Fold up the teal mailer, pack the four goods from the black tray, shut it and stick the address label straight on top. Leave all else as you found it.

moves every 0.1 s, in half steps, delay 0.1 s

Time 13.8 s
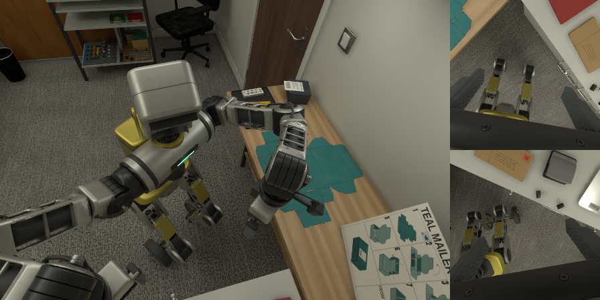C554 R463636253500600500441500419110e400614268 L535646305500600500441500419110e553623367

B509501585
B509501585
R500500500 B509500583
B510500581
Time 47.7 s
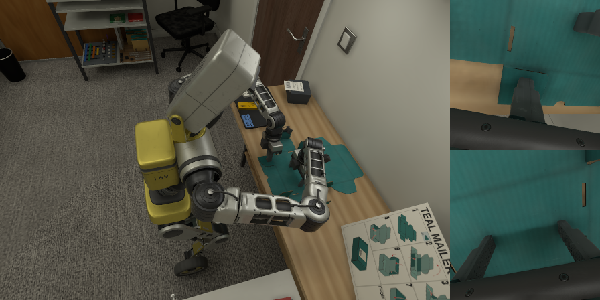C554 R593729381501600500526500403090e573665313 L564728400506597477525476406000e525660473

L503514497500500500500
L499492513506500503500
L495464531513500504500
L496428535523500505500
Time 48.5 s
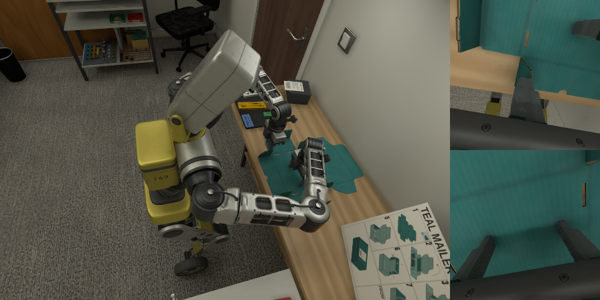C554 R593729381501600500526500403090e573665313 L563712406502600494526494404000e526649471

L503502500
hold
hold
hold
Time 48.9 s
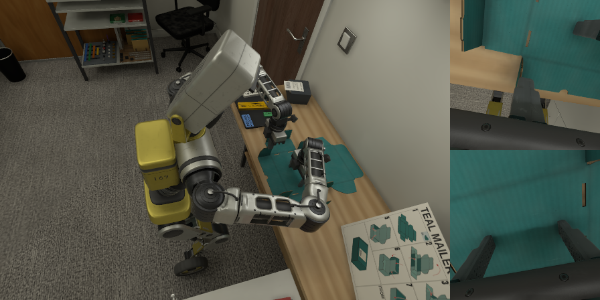C554 R593729381501600500526500403090e573665313 L563712406502600495526495404000e526648471

L503502503
L502494513506500503500
L502486521510506504540
L503490517507544501540
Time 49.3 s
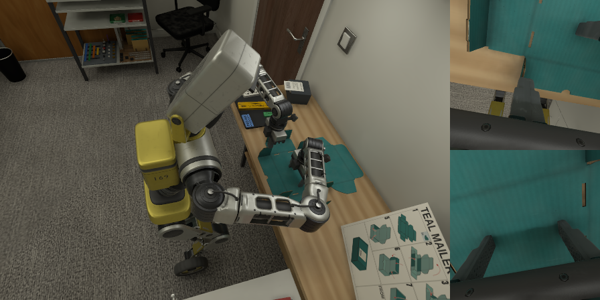C554 R593729381501600500526500403090e573665313 L563711408501600498525498403000e526648471

L504498507503584500540
L503502500501604501540e503502497
L503502500500608500540
L503502500500610500531
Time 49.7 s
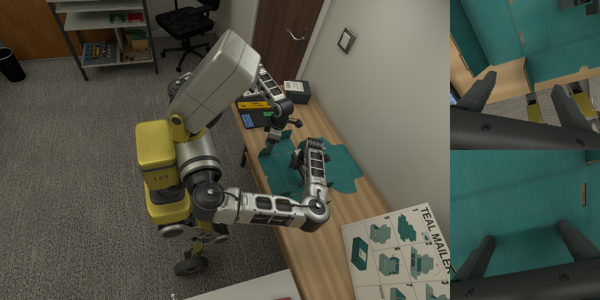C554 R593729381501600500526500403090e573665313 L563709409500600500465500406090e526648471

L503504500500604500500
L504514499500576500500e503504497
L504524496500544500500
L506526494500530500500
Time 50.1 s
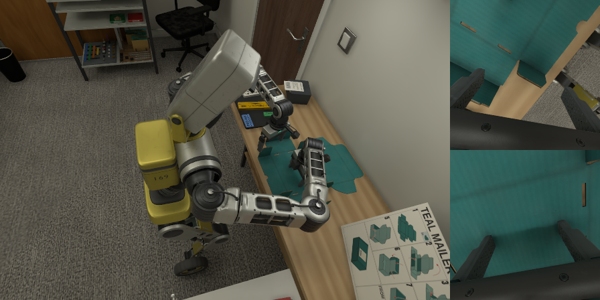C554 R593729381501600500526500403090e573665313 L563711409500600500415500447110e526649471

L506530494501528501500
L507540499500532500500
L510548501500532500500
L518534507500520500500
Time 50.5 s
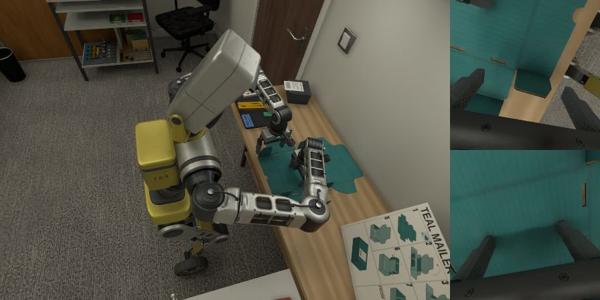C554 R593729381501600500526500403090e573665313 L564718408500600500405500468110e527652469

L527512507500506497500
L527492507
L527480507
L535472510501500496500
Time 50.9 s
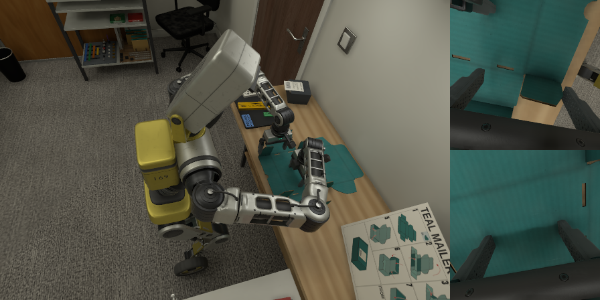C554 R593729382501600500526500403090e573665313 L568720409501600500404501474110e528655469

L544470512503500491500
L552474515
L558484518501498493500
L562498519503498491500
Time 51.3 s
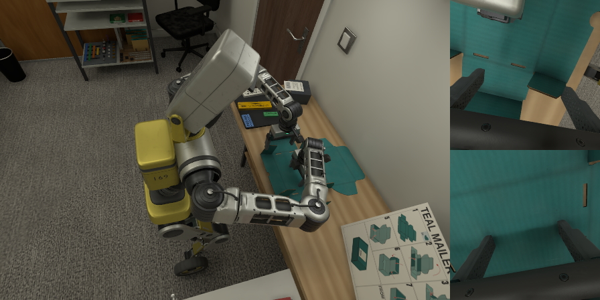C554 R593729382501600500525500403090e573665313 L575713411502600500403502474110e529652467

L565508519504498490500e510496484
L562520519504498487500
L555528518504500484500
L541532515
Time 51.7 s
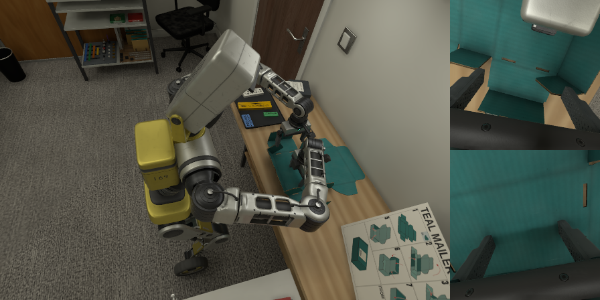C554 R593729382501600500525500403090e573665313 L587710414506600501404506473110e532650463

L534534514
L521530510
hold
hold
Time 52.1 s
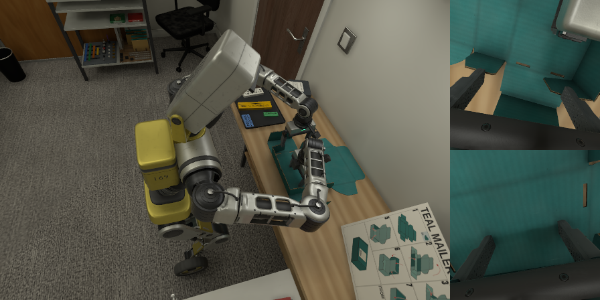C554 R593729382501600500525500403090e573665313 L592712415508600501404508473110e533652461

hold
L489502500500500506500
L484484499497500517500
L513476504497500511500
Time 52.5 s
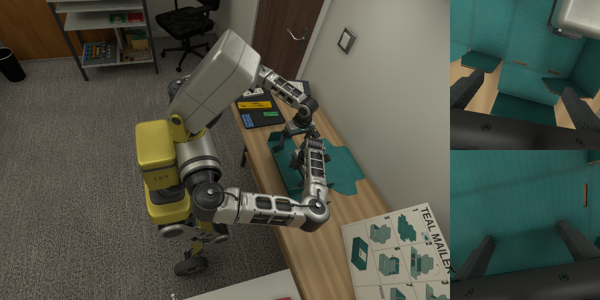C554 R593729382501600500525500403090e573665313 L590711415503600501404503473110e533652461

L545484511
L562506516
L567528518
L547544512
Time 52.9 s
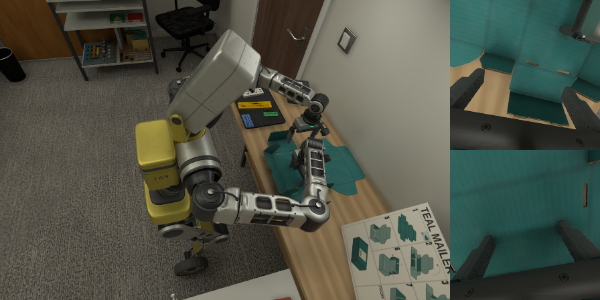C554 R593729382501600500525500403090e573665313 L599709418500600500404500473110e536652455

L523552505e508520480
L506552503
L499542499
L487526496499500501500
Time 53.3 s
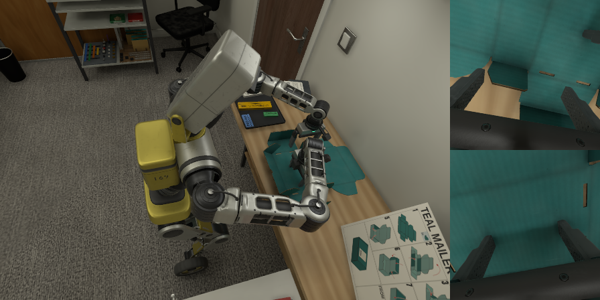C554 R593729382501600500525500403090e573665313 L603719419500600500404500473110e539657449

L477512495499500504500
L470500490
L469488489499500510500
L466480489497502514500
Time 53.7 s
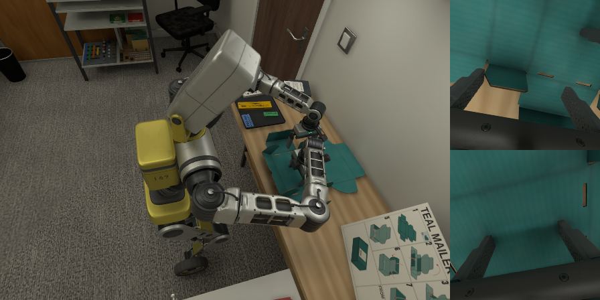C554 R593729382500600500527500404090e573665313 L600719418501600500404501473110e537657453

L463476489496502516500
L457478486495500517500
L453482485496500518500
L450488485496502518500
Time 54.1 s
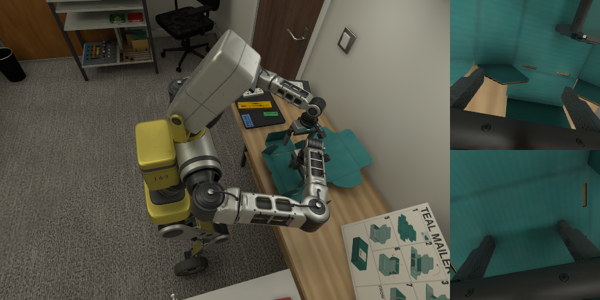C554 R593729382500600500527500404090e573665313 L594713416494600498404494473110e536654455

L449494486496502518500e494492511
L453502488496500518500
L457506489496500518500
L460512489495500520500
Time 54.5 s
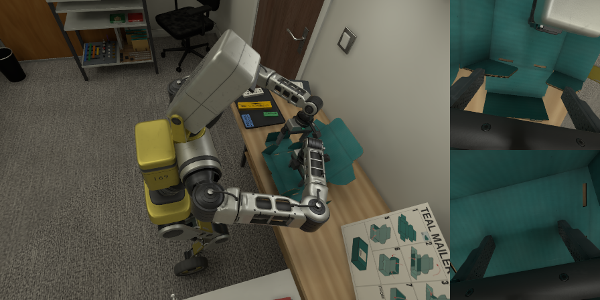C554 R593729382501600500527500404090e573665313 L584710414486599496405485473110e535652458

L463514489495500520500
L476514493
hold
hold
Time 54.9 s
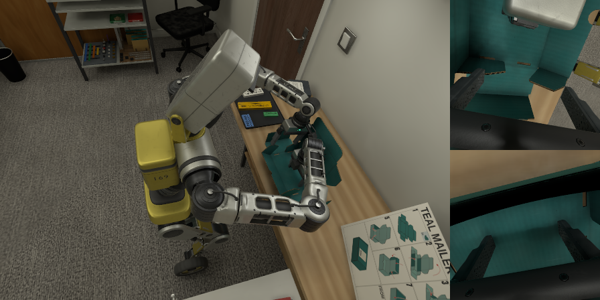C554 R593729382501600500527500404090e573665313 L579710412479597494406478474110e534654460

hold
L487514499500502503500
L479516496501502499500
L482522496503500491500
L487530499504500484500
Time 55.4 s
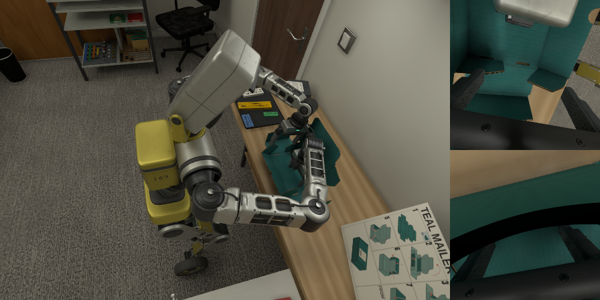C554 R593729382501600500527500404090e573665313 L577711412482598495405481474110e533654462

L493530499504500487500
L497526500503500494500
L516520507503500497500
R500528497 L535516512503500491500
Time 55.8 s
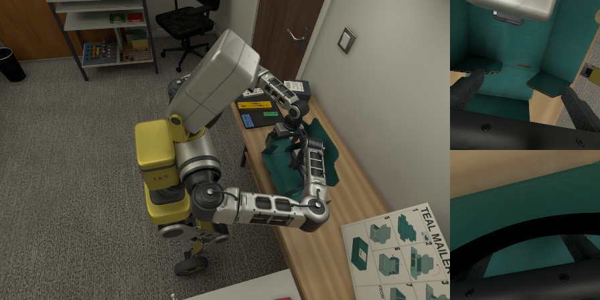C554 R593729382501600500527500404090e573665313 L575713411493600498404493473110e531653465

L547516515503500489500
L544522515504500490500e504502493
L528528511504500493500e506500491
L511532506503500497466e500508500
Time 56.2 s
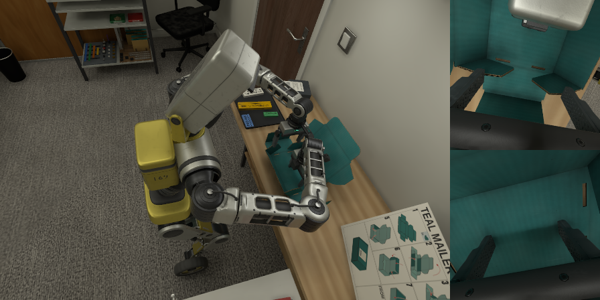C554 R593729382501600500527500404090e573665313 L583711413499600499404499473110e532652463

L503538503501500499500
L500540503503500497460
L500538503503500497475
L500534503501500499481
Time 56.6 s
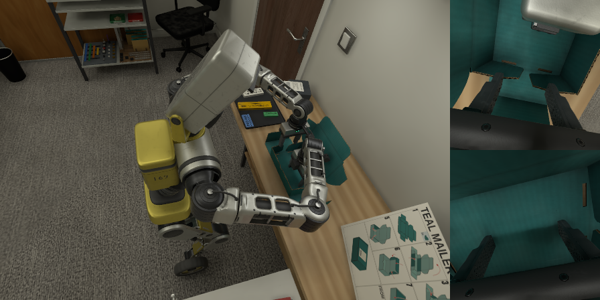C554 R593729382501600500527500404090e573665313 L584713414502600500404502473054e532653463

hold
hold
hold
R501502496
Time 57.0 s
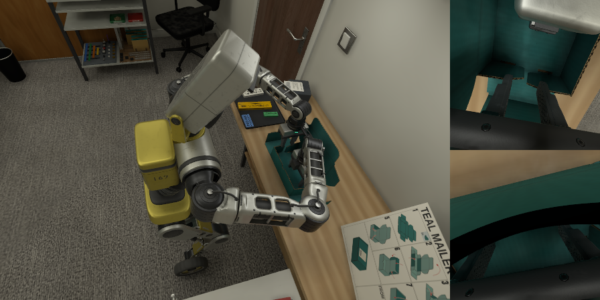C554 R593729382501600500527500404090e573665313 L584715414503600500404503474036e532653464

R501470496
R504428496504502496500e501460479
R506402491506500491508e501446473
R514408472504500490500e495448459 L503526503
